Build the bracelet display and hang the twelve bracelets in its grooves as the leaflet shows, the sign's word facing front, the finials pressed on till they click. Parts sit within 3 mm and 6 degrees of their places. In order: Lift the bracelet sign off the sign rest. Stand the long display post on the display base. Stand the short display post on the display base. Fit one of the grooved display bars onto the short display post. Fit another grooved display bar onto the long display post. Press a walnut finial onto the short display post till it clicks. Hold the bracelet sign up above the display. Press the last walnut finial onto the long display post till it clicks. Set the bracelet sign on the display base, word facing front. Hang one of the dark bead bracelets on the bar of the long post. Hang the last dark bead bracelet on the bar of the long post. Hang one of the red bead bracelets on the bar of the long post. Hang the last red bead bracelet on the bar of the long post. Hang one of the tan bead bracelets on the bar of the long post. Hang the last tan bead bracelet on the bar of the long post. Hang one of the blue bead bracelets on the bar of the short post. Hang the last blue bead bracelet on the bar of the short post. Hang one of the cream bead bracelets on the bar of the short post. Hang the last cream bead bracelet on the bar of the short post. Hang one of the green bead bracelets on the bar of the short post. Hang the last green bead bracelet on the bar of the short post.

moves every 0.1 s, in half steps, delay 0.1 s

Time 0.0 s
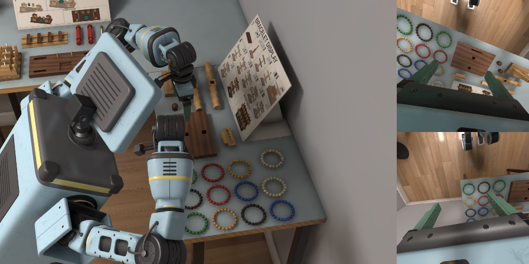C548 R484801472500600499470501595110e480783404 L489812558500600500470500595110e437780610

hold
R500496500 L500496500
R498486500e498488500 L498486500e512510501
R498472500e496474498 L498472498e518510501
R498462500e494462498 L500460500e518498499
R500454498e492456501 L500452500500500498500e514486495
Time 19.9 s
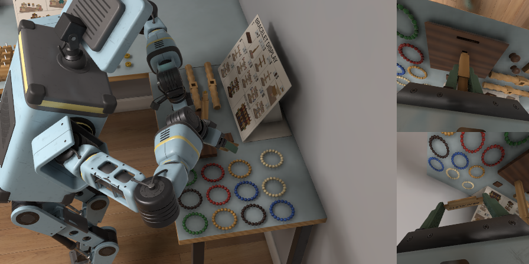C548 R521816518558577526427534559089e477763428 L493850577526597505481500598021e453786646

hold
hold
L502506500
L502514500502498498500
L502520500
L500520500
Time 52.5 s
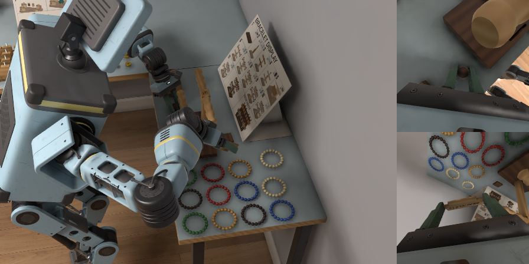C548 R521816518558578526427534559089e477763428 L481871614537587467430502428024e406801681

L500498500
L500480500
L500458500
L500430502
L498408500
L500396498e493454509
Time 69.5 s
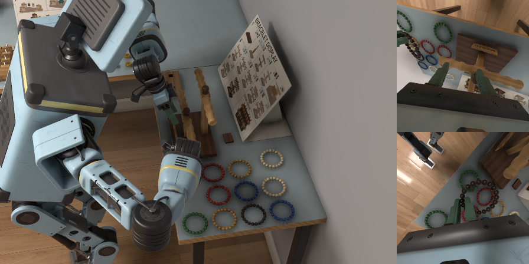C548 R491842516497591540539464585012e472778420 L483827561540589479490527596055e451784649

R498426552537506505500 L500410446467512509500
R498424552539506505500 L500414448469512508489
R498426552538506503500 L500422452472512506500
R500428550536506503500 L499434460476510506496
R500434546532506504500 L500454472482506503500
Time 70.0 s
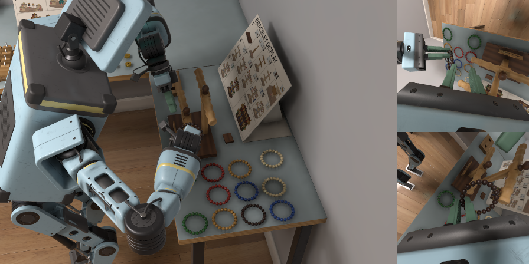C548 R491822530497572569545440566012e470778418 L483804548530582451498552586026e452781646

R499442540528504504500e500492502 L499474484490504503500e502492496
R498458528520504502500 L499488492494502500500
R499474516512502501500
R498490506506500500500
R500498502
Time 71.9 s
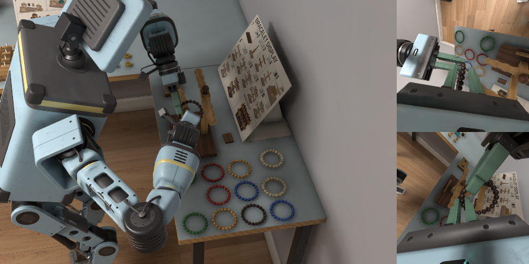C548 R490810538498558582549429551012e470777418 L489802541527579445499557582026e455782642

L500500500
hold
R500500500500500500510
R500500500500500500509
hold
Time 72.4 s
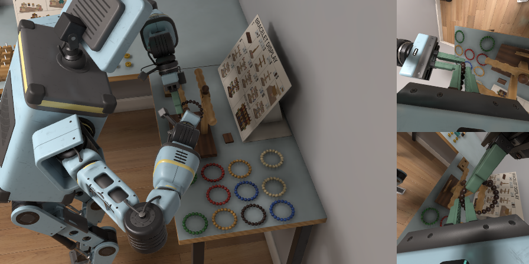C548 R490810538498558582549429551020e470777418 L489802542527579445499557582010e455782642

hold
R500498498
R501488484
R503482466 L498500504
R522498444490494499500 L494502521504500502500
R543524430480488496500 L487506543512498505500
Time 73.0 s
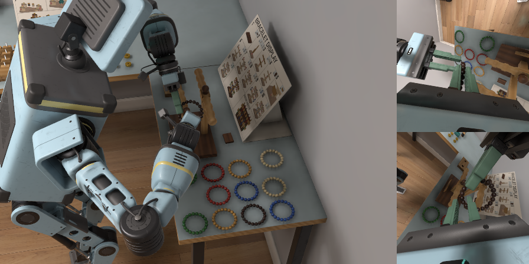C548 R491808533498558581548430552021e466778415 L488802542527579446499557582010e454782644

R559550433473486492500 L480512576521496510500
R566566441469484490500 L474516600525496514500
R566574445467482491500e527494518 L470516611529496514500
R568574447467482491500 L469516613531494514500
R568574445467484491500 L467516613531494516500
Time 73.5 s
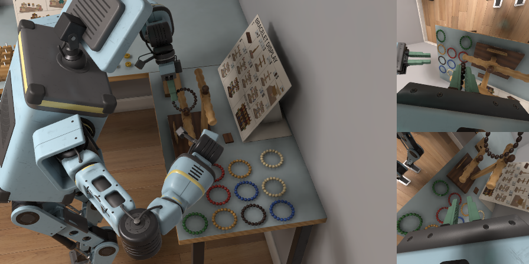C548 R507823516492577563534443575021e470778418 L482806566520591464491538592010e445778656

R568576445465484491500 L469514613531494516500
R568574443465484489500 L471516615531494516500e455482544
R570572444467482489500 L475518614529496514500e453486542
R570572444467484491500 L493520613527496508500e455498540
R570570444467484491500 L513526609524496500500e458506533
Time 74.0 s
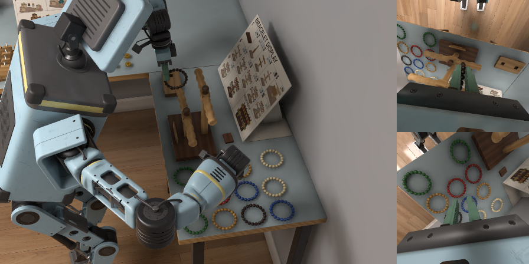C548 R526842501492593536516466593021e479779426 L474810596510599491483511598010e433776668

R570572442467484491500 L541534595519496492500e468516527
R570568444467484489500 L566536577513498483500e477518518
R562564449469484490500 L580540552508498479500e494524506
R555550458475486490500 L582534526506498477500e511518493
R540536469483492493500 L562524475503500484500e534510475
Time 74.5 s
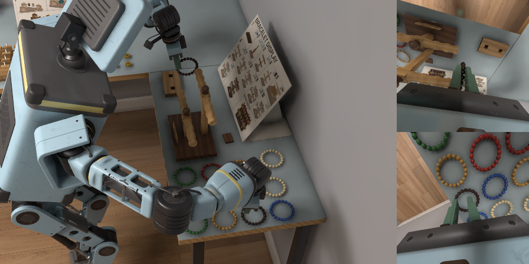C548 R543860487497600507499493600021e488783437 L489819617520598504480500598010e429781671

R525522482490496495500 L537510431
R511510491494498496500 L523502410
L517502408
R500500500 L515500415
L514502423
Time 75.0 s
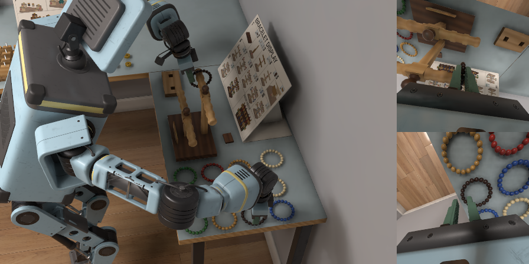C548 R548864483500600500496500600021e489783440 L498822598525597505480500598010e444780658

L510506447
L504508472
L501506490
hold
hold
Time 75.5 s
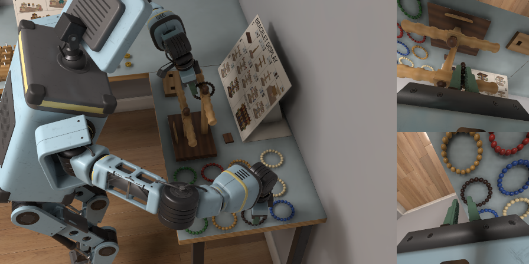C548 R548864483500600500496500600021e489783440 L499823588525597505481500598010e448781652

hold
hold
R502518500 L500506500
R502536500 L500510498
R502540500500498500500
R502532500 L500502498
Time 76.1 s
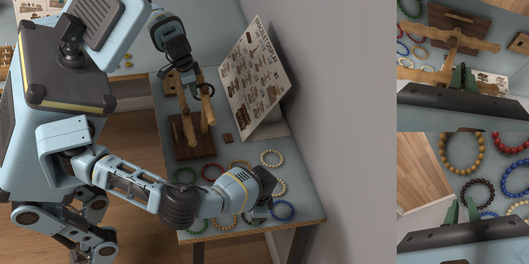C548 R548870483500600500496500600021e490786441 L500824588526597505481500598010e449781652

R502518500
hold
hold
R500500500500500500486 L500500500500500500512
hold
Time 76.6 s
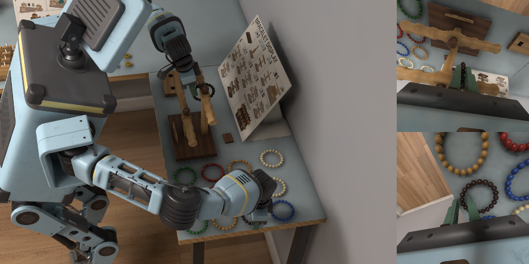C548 R548872483500600500495500600015e490787441 L499824588526597505481500598010e449781652

hold
hold
hold
hold
hold
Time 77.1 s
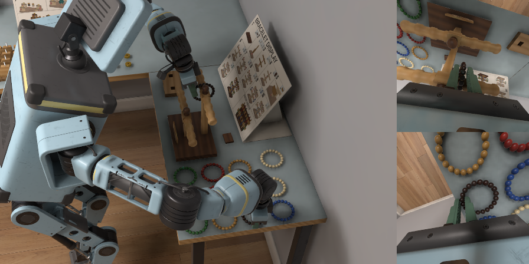C548 R548873483500600500495500600012e490787441 L499824588526597505481500598022e449781652

hold
R500496500 L496498500
R498480500e500484498 L484488497
R494460504504500502500 L469476488
R478446522516504503500 L461466461492502499500
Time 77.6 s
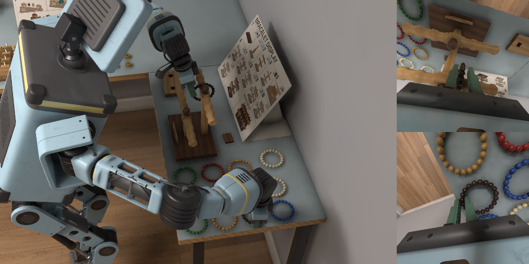C548 R548868483499600501495499600012e490785440 L496822587526597505481500598022e448780652

R459444541528506504500 L465466431482506497500
R450446550534506503500 L485482405474508496500
R448454552537506505500 L505498389468510496503
R448458552537506505500 L517504384464510499500
R448458552537506505500 L519506384464510497500
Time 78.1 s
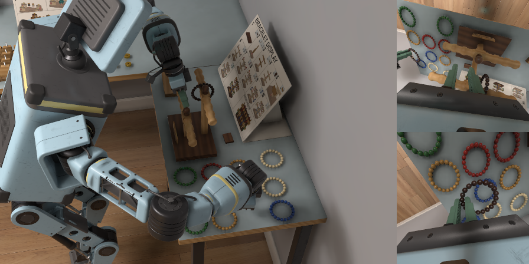C548 R535855496497595530502470595012e481783429 L493818562528594479488525596025e454784644

R448456552538506503500 L519504382463510495500e523534454
R448454552538506503500 L517502384464510497500
R448454552539506505500 L516502396468508496500
R448454552537506505500 L515504413472508496500
R450454550537506505500 L511502439480506498500
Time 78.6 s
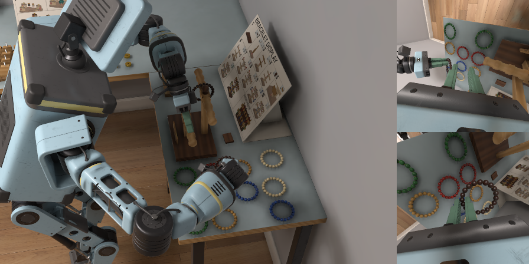C548 R521842510497579561509439579012e472785419 L498819533527582450497552585025e459793631

R450454550536506503500e472504478 L507500465488502499500
R455458544534506503500e474500480 L505500484494500498500
R461464537528504504500
R474476526520502502500
R485484515512502501500
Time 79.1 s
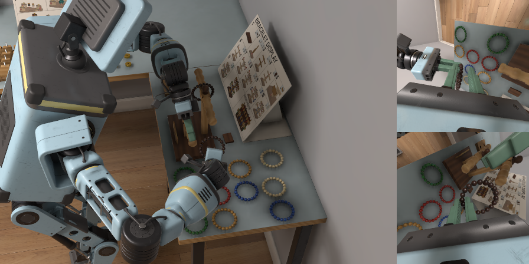C548 R510832521498560580514421559012e466785415 L499819528527579445498557582025e460795629

R492492507
R496498502502500500500
hold
hold
hold
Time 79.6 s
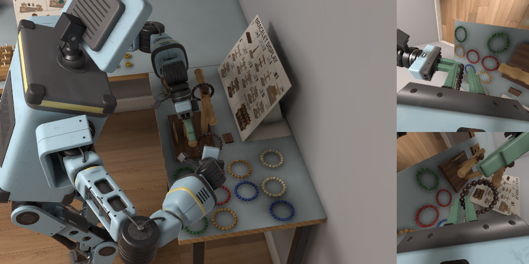C548 R509831521498558582515419557012e466786414 L499819528527579445498557582025e460795629

L511508493
L525516488
L527520486498502500500
L521516490
L512508495
